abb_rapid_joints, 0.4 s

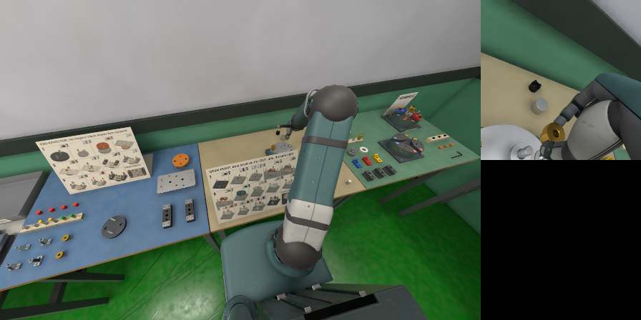R joints 25 38 100 5 1, 623 -251 157, 1 1 -100, 90 -44 0, 13, tips 15 27 124, 15 65 125, 7 45 63. Torso joints 694. Base. Camera 13 158 818, 59 -12 -80, -20 -98 0
MoveAbsJ [25.5,37.8,100.1,5.1,1.1], vmax, fine, tool0;
g_MoveTo 12.5;
Set_thumb [15.0,27.5,124.4];
Set_index [15.0,64.9,125.2];
Set_middle [6.6,45.0,62.5];
Set_torso [694.4];
Set_base [0.0,0.0,0.0];

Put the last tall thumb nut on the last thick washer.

MoveAbsJ [28.5,42.8,98.7,1.5,0.6], vmax, fine, tool0;
g_MoveTo 0.0;
Set_thumb [15.5,37.5,121.4];
Set_index [16.4,55.5,122.7];
Set_middle [6.6,45.0,62.4];
Set_base [-0.1,0.0,0.0];
